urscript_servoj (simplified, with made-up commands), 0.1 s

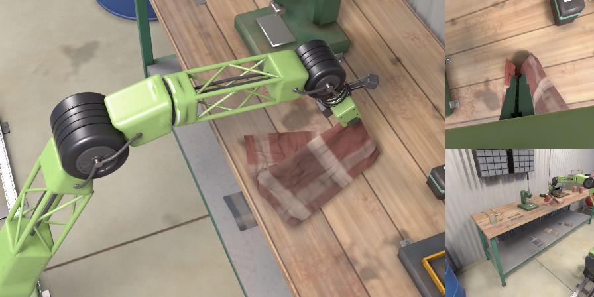R joints 0 27 68 0 56 -1, 995 6 1015, 48 1 -88, 1 -100 0, 2. Torso joints 248. Base. Camera 388 -776 2168, 21 56 -80, 94 -35 0
servoj([-0.0054, 0.4740, 1.1840, 0.0048, 0.9788, -0.0106])
rq_move(250)
set_torso([0.248])
set_base([0.000, 0.000, 0.0000])

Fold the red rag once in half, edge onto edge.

servoj([-0.0155, 0.4085, 1.2397, -0.0043, 0.8739, 0.0022])
rq_move(255)
set_base([0.000, 0.000, 0.0005])
